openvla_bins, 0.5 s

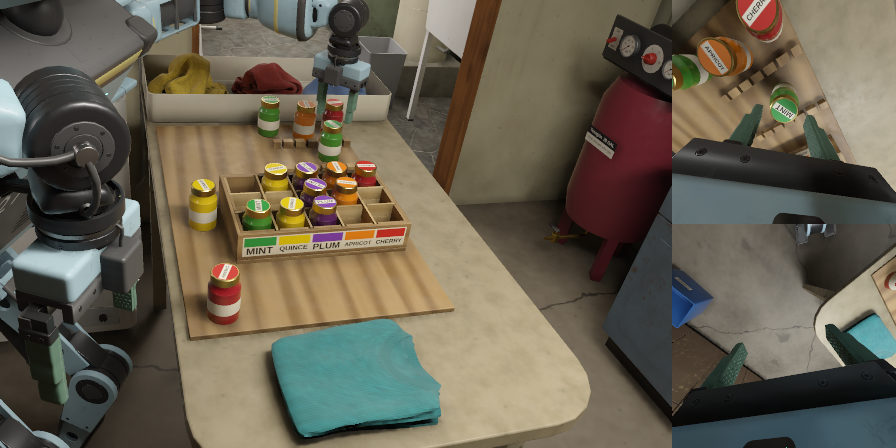R -217 103 572, -13 82 55, 21 -52 83, 110. L -3 -242 1398, -14 82 55, 88 36 -32, 58. Base. Camera 1470, 13 -82 -55

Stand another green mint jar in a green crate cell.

128 128 128 128 128 128 255 124 147 140 129 129 127 134 128 128 128
